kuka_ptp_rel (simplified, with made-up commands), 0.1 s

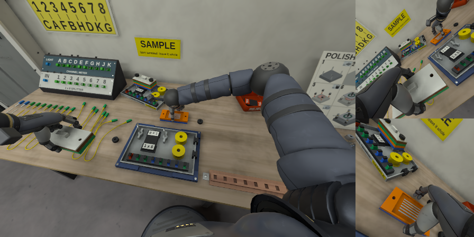R joints 95 27 -114 95 53 -73 105, 607 -130 830, 0 0 -100, 91 -41 0, 79, tips 15 0 124, 24 93 125, 6 94 125, -10 40 66, -21 39 59. L joints 126 81 -119 127 87 -56 17, 450 280 974, 0 0 -100, -87 50 0, 65, tips 15 -6 125, 24 -86 125, 6 -86 126, -10 -43 56, -22 -42 51. Torso joints 625. Base. Head -15 48. Camera 126 -20 1335, 65 -17 -74, -26 -97 0

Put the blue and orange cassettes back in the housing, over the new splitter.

R: PTP_REL {A1 -0.70, A2 -0.15, A3 -0.14, A4 -0.32, A5 -0.60, A6 0.25, A7 0.31}
R: GRIP(70.5)
R: SET_thumb({thumb_x 0.1, thumb_y 2.4, thumb_z 0.1})
R: SET_index({index_x -0.1, index_y -3.0, index_z 0.0})
R: SET_middle({middle_x 0.0, middle_y -2.3, middle_z 0.0})
L: PTP_REL {A1 0.02, A2 0.04, A3 0.01, A4 0.05, A5 -0.01, A6 -0.03, A7 0.01}
L: GRIP(50.1)
